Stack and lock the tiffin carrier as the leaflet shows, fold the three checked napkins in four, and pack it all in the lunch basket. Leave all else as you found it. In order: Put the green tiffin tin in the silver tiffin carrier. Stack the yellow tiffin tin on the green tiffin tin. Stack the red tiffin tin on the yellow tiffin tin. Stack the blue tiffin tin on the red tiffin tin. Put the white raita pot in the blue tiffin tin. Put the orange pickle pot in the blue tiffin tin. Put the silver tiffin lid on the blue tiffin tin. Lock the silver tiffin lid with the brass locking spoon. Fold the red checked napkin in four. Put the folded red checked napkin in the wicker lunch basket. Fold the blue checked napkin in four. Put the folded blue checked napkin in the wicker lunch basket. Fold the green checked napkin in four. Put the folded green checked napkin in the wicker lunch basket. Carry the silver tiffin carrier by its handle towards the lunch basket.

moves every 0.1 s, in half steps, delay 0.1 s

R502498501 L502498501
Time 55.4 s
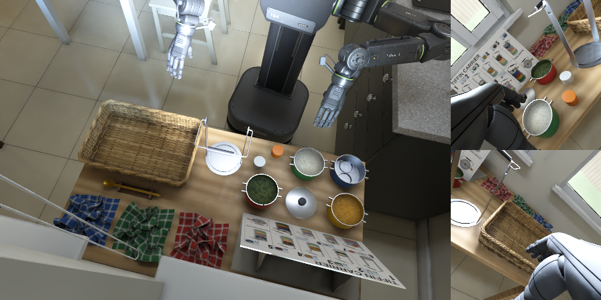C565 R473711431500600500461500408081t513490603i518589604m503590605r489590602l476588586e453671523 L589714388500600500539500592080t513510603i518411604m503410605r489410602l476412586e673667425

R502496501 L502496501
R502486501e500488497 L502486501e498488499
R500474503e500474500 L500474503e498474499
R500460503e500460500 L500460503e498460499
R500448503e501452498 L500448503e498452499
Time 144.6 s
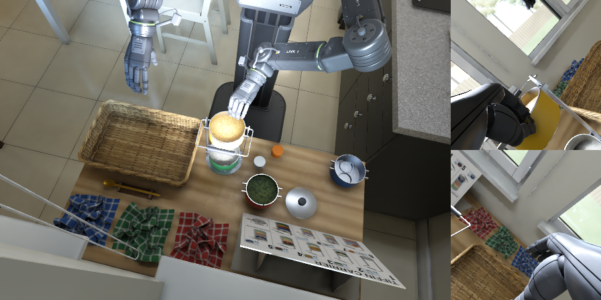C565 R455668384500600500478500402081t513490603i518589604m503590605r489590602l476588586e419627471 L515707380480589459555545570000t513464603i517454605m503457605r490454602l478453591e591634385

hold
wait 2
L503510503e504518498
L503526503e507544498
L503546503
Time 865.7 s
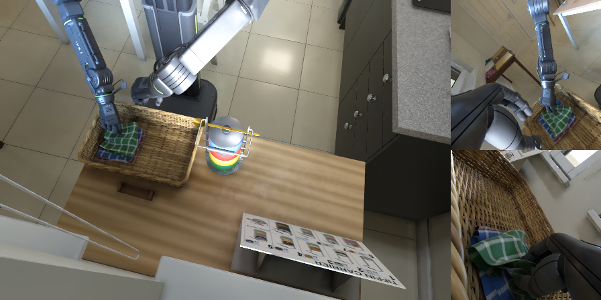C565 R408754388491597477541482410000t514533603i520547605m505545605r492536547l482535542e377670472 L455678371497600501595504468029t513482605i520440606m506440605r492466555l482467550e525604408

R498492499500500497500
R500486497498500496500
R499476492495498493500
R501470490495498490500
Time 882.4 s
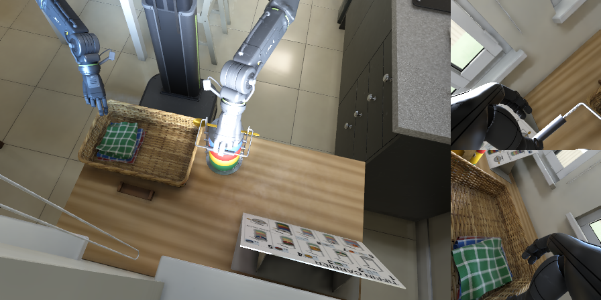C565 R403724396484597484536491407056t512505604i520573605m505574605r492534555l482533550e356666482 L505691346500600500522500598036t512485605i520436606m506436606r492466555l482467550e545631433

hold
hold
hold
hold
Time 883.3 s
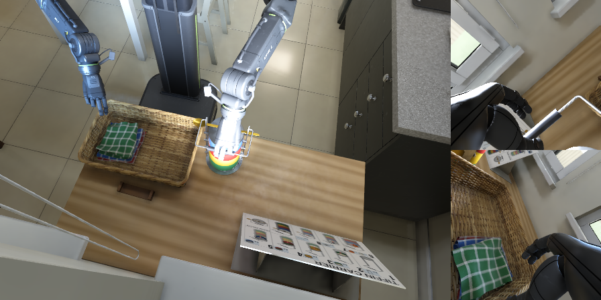C565 R403724396484597484536491407056t512505604i520573605m505574605r492534555l482533550e356666482 L505697345500600500522500598038t512486605i520435606m506436606r492466555l482467550e543634433

L497528503
L497528503
L499526502
L497522503
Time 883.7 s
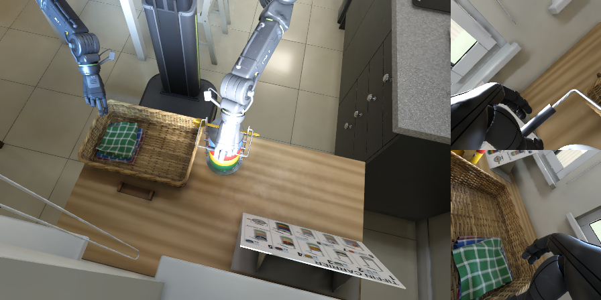C565 R403724396484597484536491407056t512505604i520573605m505574605r492534555l482533550e356666482 L505702345500600500522500598036t512485605i520436606m506436606r492466555l482467550e542636433

L497516503
L497510503
hold
hold
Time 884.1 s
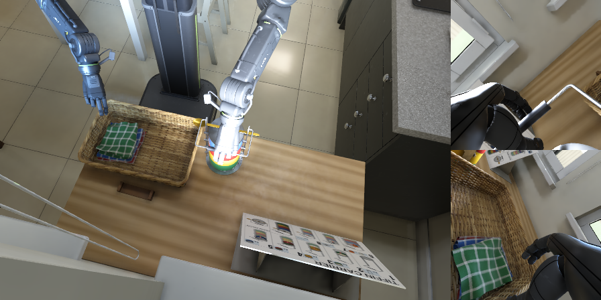C565 R403724396484597484536491407056t512505604i520573605m505574605r492534555l482533550e356666482 L505705345500600500522500598036t512485605i520436606m506436606r492466555l482467550e540638433

hold
Lt500497500i500503500m500503500
Lt500495499m500503499
Lt500498500m500502500
Lt500497500i500502500m500502500
Lt500499500i500503500m500502500
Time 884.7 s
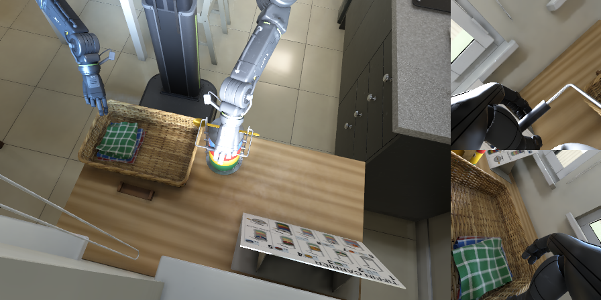C565 R403724396484597484536491407056t512505604i520573605m505574605r492534555l482533550e356666482 L505706345500600500522500598030t513482604i520439606m506439605r492466555l482467550e540638433

Lt500498500
Lt500493499i500504499m500504499r500500498l500500498
Lt500499500i500501500m500501500r500499500l501500500
Lt500496499i500503499m500502499r500500499l500500499
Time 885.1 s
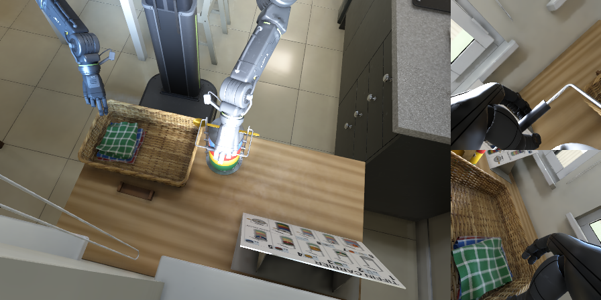C565 R403724396484597484536491407056t512505604i520573605m505574605r492534555l482533550e356666482 L505706345500600500522500598022t513478604i520443605m506442605r492466554l482467549e540638433

Lt500500501i500501500m500501500r500500501l500500501
Lt500499500
Lt500495499i500502500m500502500r500500499l500500499
Lt500501500i500499500m500500501r500500501l501500500
Lt500497500i500501500m500501500r499500500
Lt500501501r500500501l500500501
Lt500497500i500504500m500505500
Lt500496500
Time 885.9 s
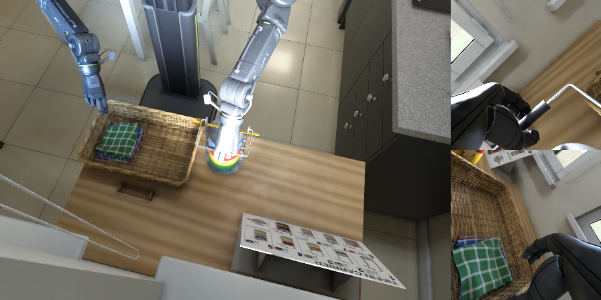C565 R403724396484597484536491407056t512505604i520573605m505574605r492534555l482533550e356666482 L505706345500600500522500598017t513475604i520445605m506444605r492466555l482467550e540638433

Li500504500m500504500
Lt500496500i500504500m500505500
Lt500497500i500504500m500505500
Lt500497500i500504500m500505500
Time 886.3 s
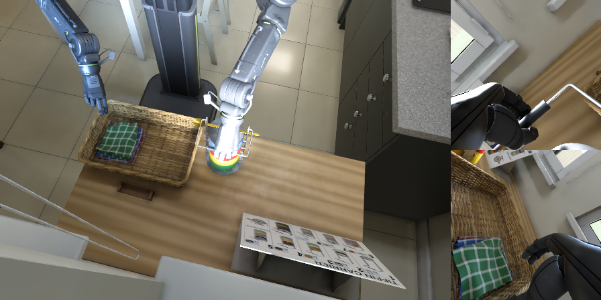C565 R403724396484597484536491407056t512505604i520573605m505574605r492534555l482533550e356666482 L505706345500600500522500598007t513470604i520450605m506450605r492466556l482467550e540638433

Lt500496500i500504500m500505500
Li500504500m500505500
Lt500501500i500505500m500504500
Lt500498499i500501499m500501499
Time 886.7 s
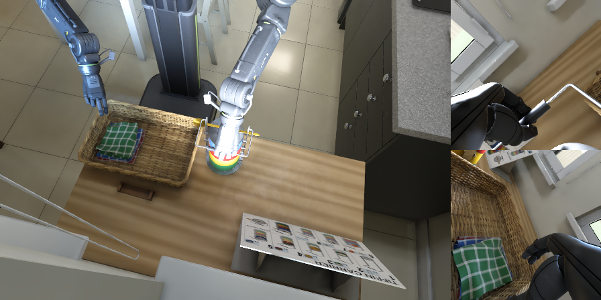C565 R403724396484597484536491407056t512505604i520573605m505574605r492534555l482533550e356666482 L505706345500600500522500598000t513468605i520454606m506457605r492466556l482467550e540638433

Lt500493497i499503498m499501498r500500498l500500499
Lt501490497i499503498m499502498l501500498
Lr500500497
Ll501500498
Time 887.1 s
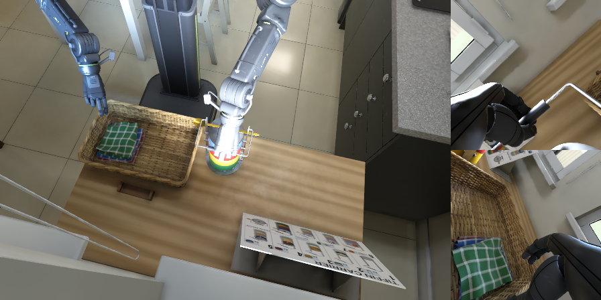C565 R403724396484597484536491407056t512505604i520573605m505574605r492534555l482533550e356666482 L505706345500600500522500598000t513466604i520456605m505458604r492466554l482467549e540638433

Li499503499r500500498l500500498
Lt500494498r500500498l500500498
Lr500500498l500500498
L499496502r500500498
L499492502497500500500r500500498l500500498
L499486502494500500500r500500498
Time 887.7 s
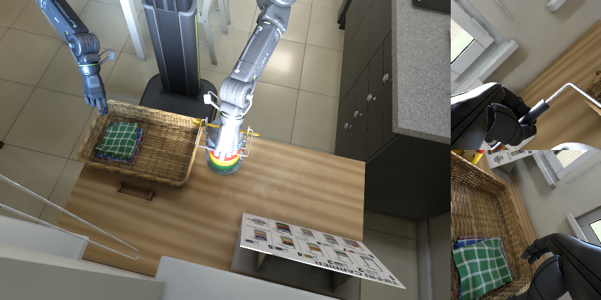C565 R403724396484597484536491407056t512505604i520573605m505574605r492534555l482533550e356666482 L505706345500600500522500598000t513466604i519456605m505458604r492466550l482467546e540638433

L499482502492500501500r500499498l500499498
L499478504490500502500
L499476504490500502500
L500472506489500504500r499499499l500499499
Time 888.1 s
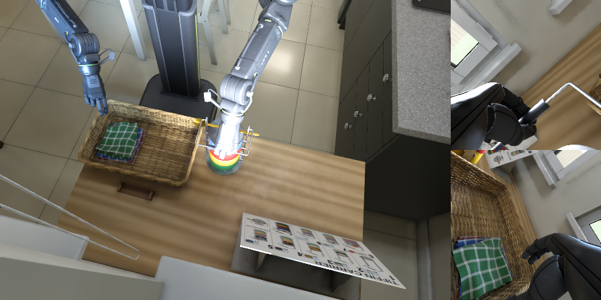C565 R403724396484597484536491407056t512505604i520573605m505574605r492534555l482533550e356666482 L505703345499600495522505597000t513466604i519456605m505458604r492466548l482466543e542637435

L502470507487500502500
L501470508487500502500
L501468511486500504500r500499499
L501468514485500503500
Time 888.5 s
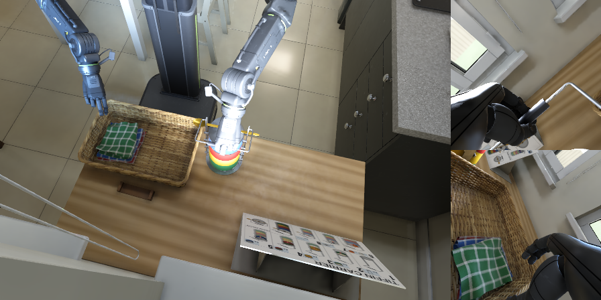C565 R403724396484597484536491407056t512505604i520573605m505574605r492534555l482533550e356666482 L505698346497599488522513597000t513465604i519456604m505458604r491465547l482465543e546635438

L501466517483500504500r500499500
L502466520483500504500
L502468523483502504500
L503468524483502504500
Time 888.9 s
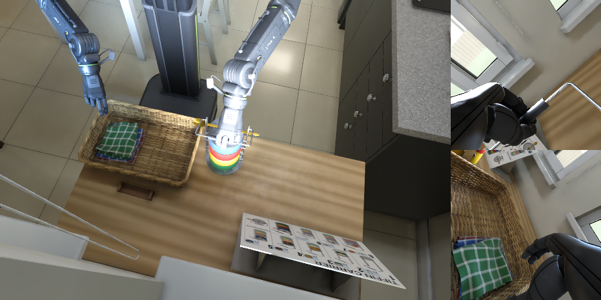C565 R403724396484597484536491407056t512505604i520573605m505574605r492534555l482533550e356666482 L506693348495598479521521595000t513465604i519456604m505458604r491464547l482465543e549634442

L504470527483500504500
L504472529483500504500
L504474529483500504500
L505476531485500503500e520490532
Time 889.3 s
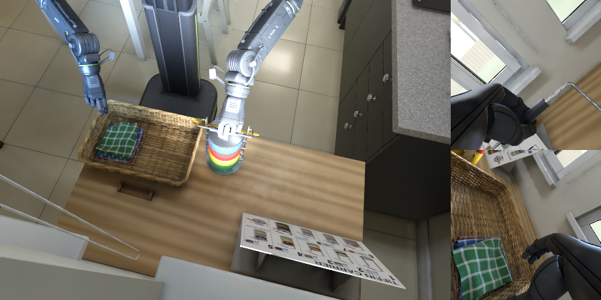C565 R403724396484597484536491407056t512505604i520573605m505574605r492534555l482533550e356666482 L506688352493595469521531593000t513465604i519456604m505458604r491464547l482465543e553633448

L505480531485500503500t501494498e517494533
L504482532485500503500e516496534
L504482532485500503500
L504484532486500504500
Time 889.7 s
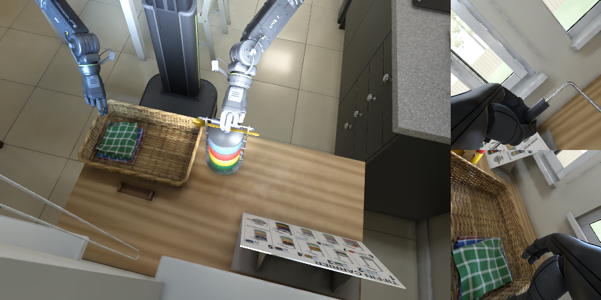C565 R403724396484597484536491407056t512505604i520573605m505574605r492534555l482533550e355666482 L508684357491591459520541589000t513465604i519456604m505458604r491464547l482465543e557632456

L503486531486500504500t500493498
L504488529487500502500
L502492528487500502500
L504492527490500502500
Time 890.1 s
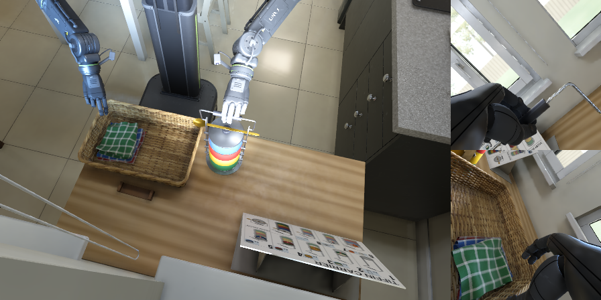C565 R403724396484597484536491407056t512505604i520573605m505574605r492534555l482533550e355666482 L508683361489588453519548586000t513466604i519456604m505459604r491464547l482465543e558634461

L503494524490500502500
L503496521492500501500
L501496514494500500500
hold
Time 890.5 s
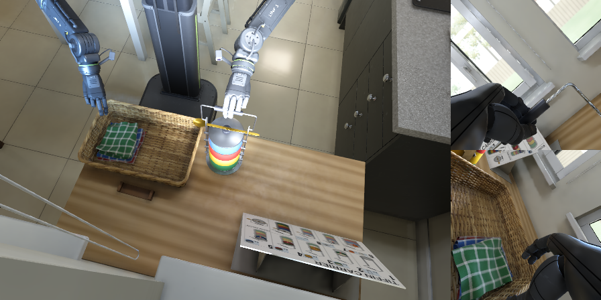C565 R403724396484597484536491407056t512505604i520573605m505574605r492534555l482533550e355666482 L509682364488584448518553582000t513466604i519456604m505459604r491464547l482465543e557637468

hold
L499496504
hold
Lt501489496i499504499m500503499l500500501
Lt503477488i498510495m499508495r500500501
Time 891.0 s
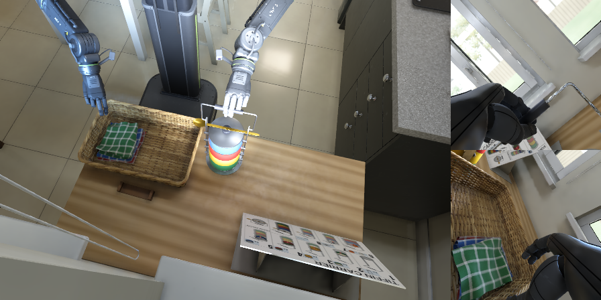C565 R403724396484597484536491407056t512505604i520573605m505574605r492534555l482533550e356666482 L509682365488584447518554582000t513465604i519456605m505459604r491464547l482465543e557638469

Lt505466478i496516492m499514491
Lt506465476i496517490m500514490
Lt505468478m500510494r500500499
Ll500500499
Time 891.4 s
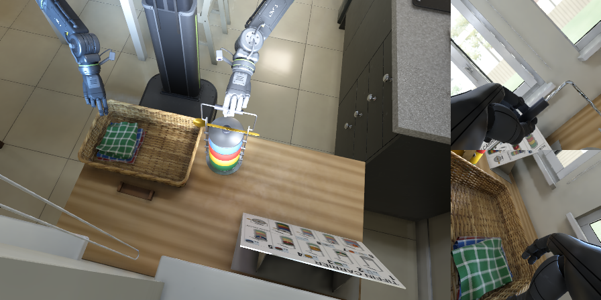C565 R403724396484597485536491407056t512505604i520573605m505574605r492534555l482533550e355666482 L510683365488584447518554582000t514461602i520457604m504464601r491464548l481465543e557638469

L498486506i495517491
L498484506m499509494
hold
L498480506t505468478i495518490
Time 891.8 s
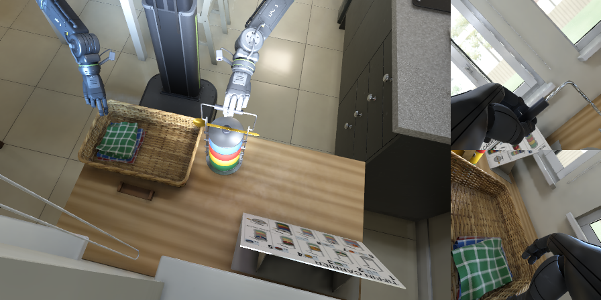C565 R403724396484597485536491407056t512505604i520573605m505574605r492534555l482533550e355666482 L510682365488584447518554582000t514462602i520457604m505464601r492464547l481465543e557638469

L498480506
L498478506
L498480506
L498480506
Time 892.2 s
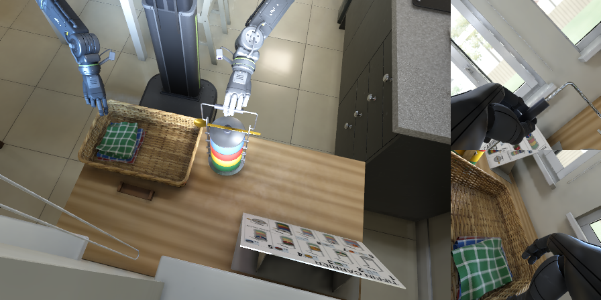C565 R403724396484597485536491407056t512505604i520573605m505574605r492534555l482533550e355666482 L510681365488584447518554582000t514462602i520457604m504464601r492464547l481465543e557637469

L498480506
L498480506
L498480506
L498478509
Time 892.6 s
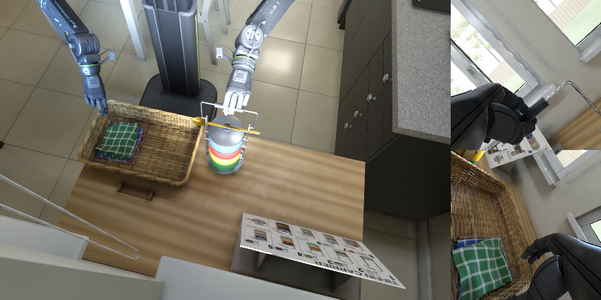C565 R403724396484597485536491407056t512505604i520573605m505574605r492534555l482533550e355666482 L509679364488584447518554582000t514462602i520457604m504464601r492464547l481465543e558636469

hold
hold
hold
hold
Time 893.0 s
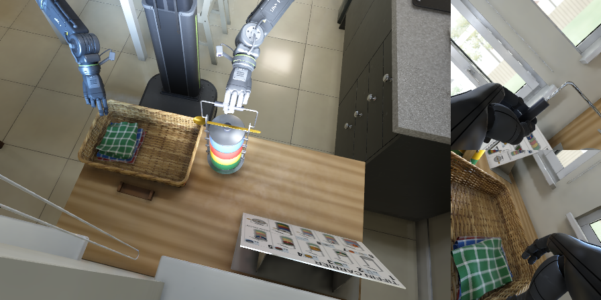C565 R403724396484597485536491407056t512505604i520573605m505574605r492534555l482533550e355666482 L509678365488584447518554582000t514462602i520457604m504464601r492464547l481465543e559635468

hold
hold
L496486507
hold
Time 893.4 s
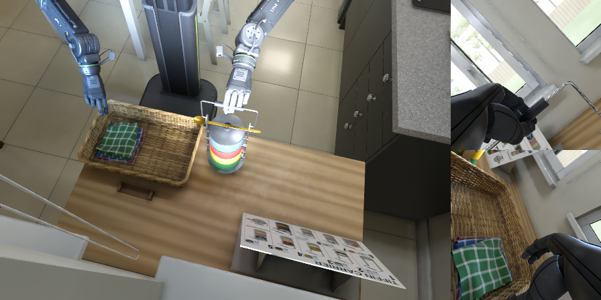C565 R403724396484597485536491407056t512505604i520573605m505574605r492534555l482533550e355666482 L509678365488584447518554582000t514462602i520457604m504464601r492464547l481465543e559635468

L498488509
hold
hold
Li495519489m499508495
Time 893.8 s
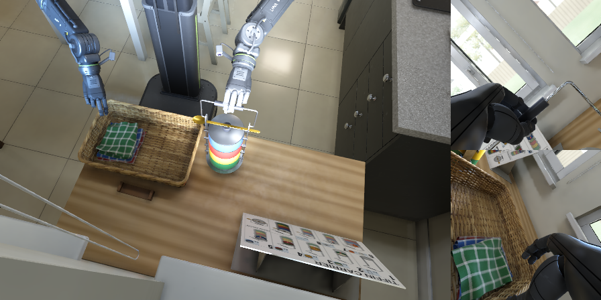C565 R403724396484597485536491407056t512505604i520573605m505574605r492534555l482533550e355666482 L509678365488584447518554582000t514462602i520457604m504464601r492464547l481465543e559634469

hold
L496488507
L496486507
L498484506
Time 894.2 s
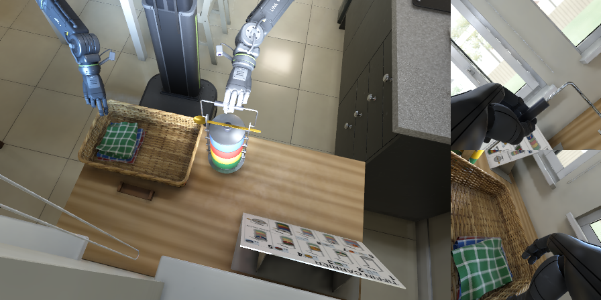C565 R403724396484597485536491407056t512505604i520573605m505574605r492534555l482533550e355666482 L509678365488584447518554582000t514462602i520457604m505464601r492464547l481465543e559634469

L498482506
L498478506
L498474506t505469479
L499468507
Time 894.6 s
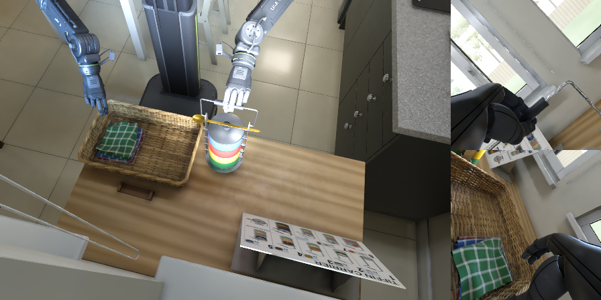C565 R403724396484597485536491407056t512505604i520573605m505574605r492534555l482533550e355666482 L509677365488584447518554582000t514462602i520457604m505464601r492464547l481465543e559634468

L498462506
L498456506
L498452506
L496450507e514458486
